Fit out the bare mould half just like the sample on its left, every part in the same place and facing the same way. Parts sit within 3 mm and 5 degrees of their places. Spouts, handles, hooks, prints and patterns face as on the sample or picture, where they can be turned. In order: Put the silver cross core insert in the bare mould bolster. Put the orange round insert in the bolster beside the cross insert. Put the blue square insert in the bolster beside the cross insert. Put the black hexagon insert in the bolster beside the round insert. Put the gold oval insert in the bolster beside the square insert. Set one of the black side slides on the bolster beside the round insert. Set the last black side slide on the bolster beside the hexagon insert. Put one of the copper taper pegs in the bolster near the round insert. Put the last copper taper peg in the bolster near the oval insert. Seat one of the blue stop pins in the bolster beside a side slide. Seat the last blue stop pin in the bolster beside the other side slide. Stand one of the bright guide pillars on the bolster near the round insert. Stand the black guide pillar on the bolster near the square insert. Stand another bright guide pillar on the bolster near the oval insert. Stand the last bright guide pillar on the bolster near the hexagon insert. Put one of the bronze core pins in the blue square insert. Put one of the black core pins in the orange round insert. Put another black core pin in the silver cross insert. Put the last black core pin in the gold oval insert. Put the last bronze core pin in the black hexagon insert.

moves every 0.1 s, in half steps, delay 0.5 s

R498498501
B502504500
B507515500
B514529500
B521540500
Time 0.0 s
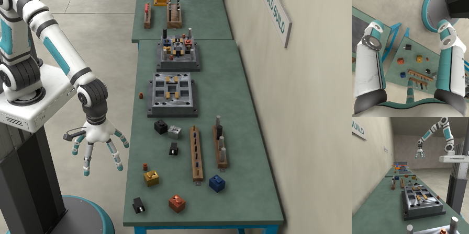C539 R443738495500600500539500592158t500410647i585472647m553573647r447573647l415472647e378622553

B525548500
B525551500
B523548500
B520539500
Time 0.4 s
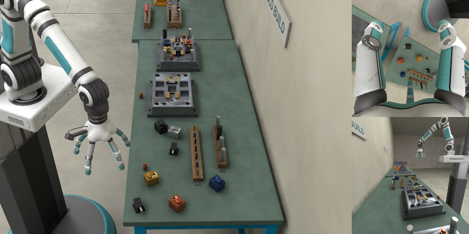C539 R447737498500600500539500592158t500410647i585472647m553573647r447573647l415472647e383622558

B515528500
B507515500
hold
hold
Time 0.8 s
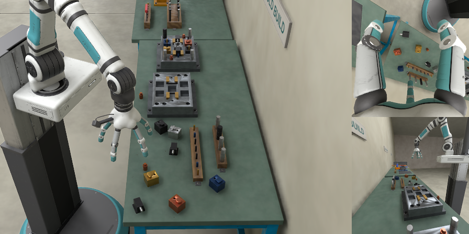C539 R467738515500600500539500592158t500410647i585472647m553573647r447573647l415472647e401622573

hold
hold
R503500503
hold
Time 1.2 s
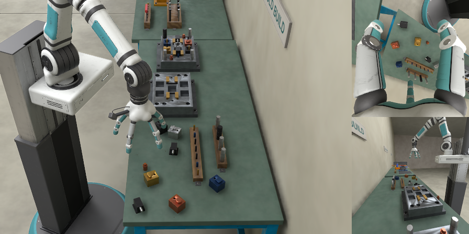C539 R473737520500600500539500592158t500410647i585472647m553573647r447573647l415472647e408622579

hold
hold
R503508518t500502500i498501500m499498500r501498500l502501500
R510520541t500505500i495502500m497496500r503496500l505502500
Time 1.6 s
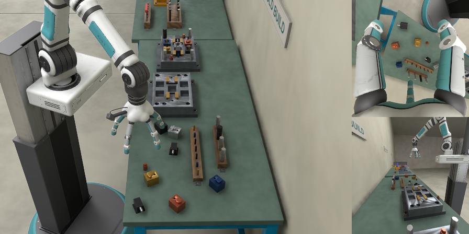C539 R473737520500600500539500592158t500410647i585472647m553573647r447573647l415472647e408622578

R520534567t500508500i492503500m495493500r505493500l508503500
R525544584t500510500i491503500m494492500r506492500l509503500
R527548592t500510500i490503500m494492500r506492500l510503500
R529550592t500507500i490503500m494492500r506492500l510503500
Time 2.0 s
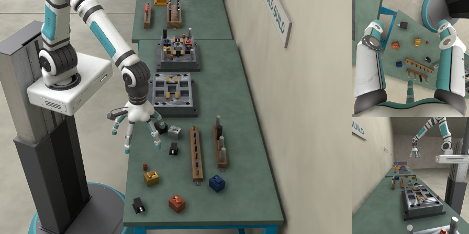C539 R473738521500600500539500592158t500411647i585472647m552572647r448572647l415472647e408622579

R529550592t500505500i490503500m494492500r506492500l510503500
R529550592t500505500i490503500m494491500r506491500l510503500
R527552592t500506500i490503500m494491500r506491500l510503500
R526552590t500507500i490503500m494491500r506491500l510503500
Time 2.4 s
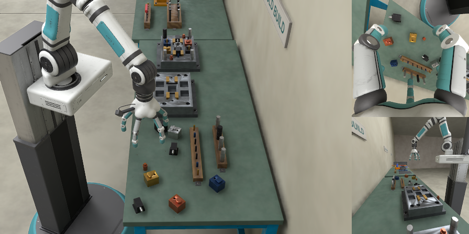C539 R478747538499600500539501592139t500423647i574476647m545563647r455563647l426476647e410623582

R526552590t500508500i489503500m493491500r507491500l511503500
R526554590t500509500i489504500m493491500r507491500l511504500
R526556588t500509500i489504500m493491500r507491500l511504500
R527556586t500509500i489504500m493491500r507491500l511504500
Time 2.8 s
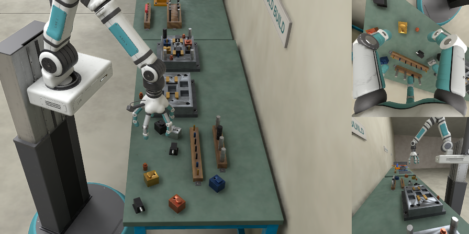C539 R485759558499600499539501592117t500430647i561480647m538552647r462552647l439480647e418624584

R527556584t500508500i495502500m497496500r503496500l505502500
R524558583t500509500i495501500m497496500r503496500l505501500
R524562581t500510500
R525564578t500504499i493502498m496494498r504494498l507502498
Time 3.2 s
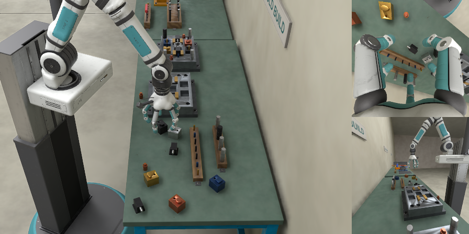C539 R492771578499600499539501592092t500441647i549484647m530541647r470541647l451484647e429629589

R521566573t500513497i481506494m488484494r512484494l519506494
R519566563t500503500i501500500m501500500r500501500l499500500
R513554544m504505502r496505502
R505538526
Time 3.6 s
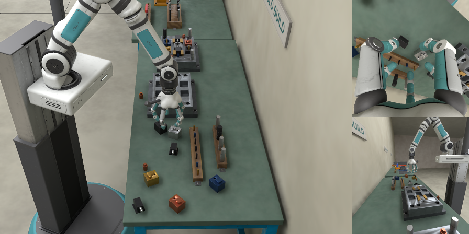C539 R498784597499600499539501592075t500452647i542486647m526536647r474536647l458486647e442636596

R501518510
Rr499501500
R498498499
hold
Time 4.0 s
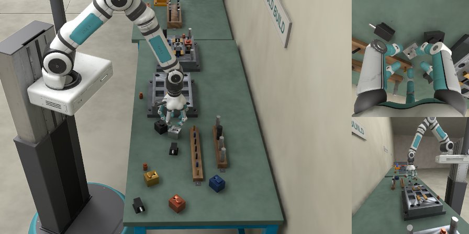C539 R502798610499600499539501592063t500458646i537488646m523531646r477532646l463488646e453647604

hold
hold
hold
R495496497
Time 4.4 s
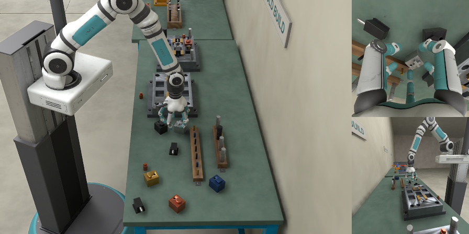C539 R503801612500600500539500592069t500457647i541487647m525534647r475535647l459487647e455649605

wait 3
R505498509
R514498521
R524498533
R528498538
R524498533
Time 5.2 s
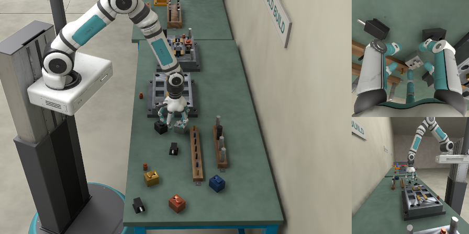C539 R503801612500600500539500592070t500457647i541487647m525534647r475535647l459487647e454648605

R517498522
R507498510
hold
hold
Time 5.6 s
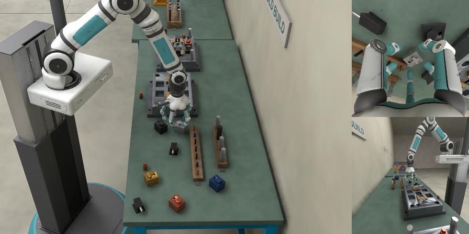C539 R507801617500600500539500592070t500457647i541487647m525534647r475535647l459487647e456651608

R497520497t500502500i498501500m498498500r501498500l502501500
R497542497t500505500i495502500m496496500r503496500l505502500
R497548497t500505500m496495500r503496500
R498540499t500505500i495501500m497495500r503496500l505501500
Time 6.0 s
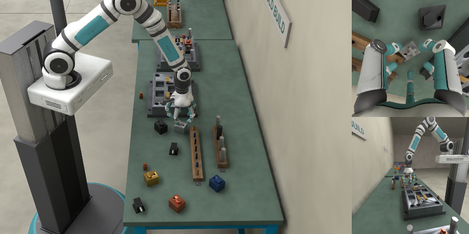C539 R510801621500600500539500592070t500457647i541487647m525534647r475535647l459487647e457652610

R498530499t500505500i495501500m497495500r503496500l505501500
R498520499t500505500i495501500m497495500r503496500l505501500
R498508499t500505500i495502500m496495500r503496500l505502500
Rt500505500i495502500m496495500r503496500l500501500
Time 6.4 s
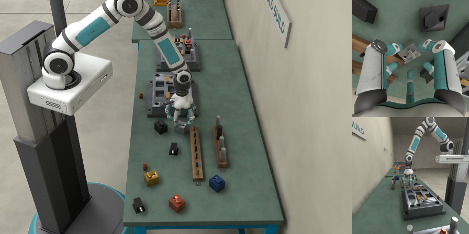C539 R510807621500600500539500592063t500461647i538488647m523532647r476532647l462488647e460657610

Rt500505500i500501500m499499500r503496500
Rt500501500i498501500m499498499r501499500l502500500
R498500499t500512494i482506492m489484491r510486492l519506492
Rt500523487i467510481m480471480r519473481l534510481
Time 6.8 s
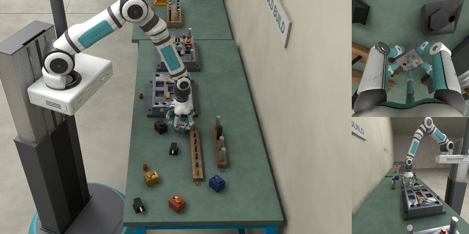C539 R510813621500600500539500592051t500467647i532489647m519526647r480528647l467489647e463661611

Rt500531481i459513470m475464469r524466471l542513471
Ri460512472m479465472r520467474
R498496499m483466474r516468476
Rm485465475r513468478
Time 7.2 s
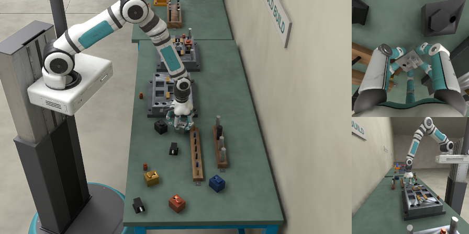C539 R510813621500600500539500592044t500470647i531490647m517525647r482525647l468490647e463661611

Rr512467478
hold
Rt500529482i460511472m486464475r512467478
R498494499
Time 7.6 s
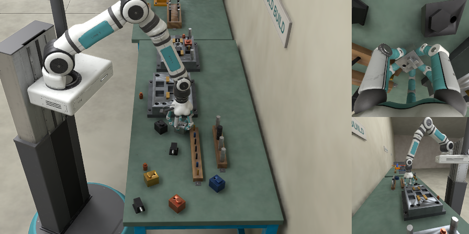C539 R510814621500600500539500592037t500471646i529491646m511523645r489523644l469491646e463661611

Rm488464475r510466478
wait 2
R498476501m489464476r509466479
R499452502
R497424511501504498500t500530481i460512471m490464476r507466479l541513471
R492404523500508500500
R489404547500518500500t500531481m491464477r506466480l541514471
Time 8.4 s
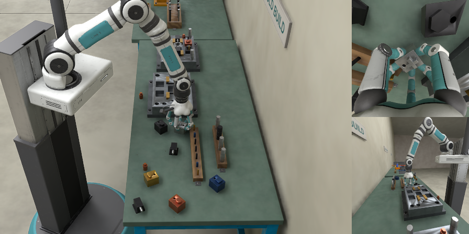C539 R510814621500600500539500592037t500471646i529491646m512523645r488523644l469490646e463661611

R485420571500530500500
R483446591500544500500m492464477r505466480
R479468600500556500500
R479486604500564500500i459513471m493463477l542514470
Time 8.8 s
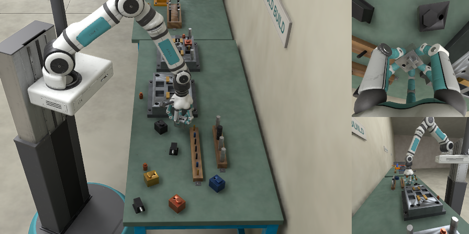C539 R510800624500600500542500591037t500471646i529491646m512522645r488522644l469490646e456651611

R479492604500568500500m494463478r504465480
R479494604502568499500
R479494606502566499500m495463478r503465481
R478494602502560499500
